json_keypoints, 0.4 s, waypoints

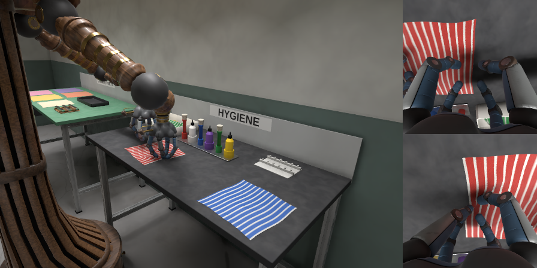R 446 -319 18, -1 0 -100, 80 60 -1, 15, tips 0 -1 179, 36 0 177, 0 34 177, -20 0 177. L 479 -102 59, 1 0 -100, -60 80 0, 62, tips 0 41 179, 41 0 178, 0 -41 179, -40 0 179. Base. Camera -206 -1243 529, 66 67 -33, 72 -70 2
{"right": {"points": [447.1, -318.5, 138.4, 432.0, -329.5, 18.5, 460.4, -308.3, 18.2], "thumb": [0.0, -1.0, 179.3], "index": [36.5, 0.3, 177.1], "middle": [0.0, 34.0, 177.3], "ring": [-20.3, 0.1, 176.8]}, "left": {"points": [478.6, -102.4, 179.2, 454.9, -69.4, 59.1, 503.7, -135.2, 59.3], "thumb": [0.0, 40.7, 179.0], "index": [41.0, 0.0, 178.5], "middle": [0.1, -40.8, 178.7], "ring": [-40.4, 0.1, 178.8]}, "base": [0.0, 0.0, 0.000]}

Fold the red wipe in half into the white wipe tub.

{"right": {"points": [447.7, -317.6, 135.0, 439.5, -323.2, 15.0, 455.6, -311.3, 15.0], "thumb": [0.0, 27.5, 158.2], "index": [-2.1, -0.3, 157.0], "middle": [0.0, -5.9, 155.6], "ring": [18.9, 0.5, 149.9]}, "left": {"points": [479.1, -102.6, 179.2, 455.3, -69.5, 59.1, 504.1, -135.4, 59.3], "thumb": [0.0, 40.8, 179.0], "index": [41.2, 0.0, 178.4], "middle": [0.1, -41.6, 178.4], "ring": [-40.3, 0.1, 178.8]}, "base": [0.2, 0.1, 0.001]}
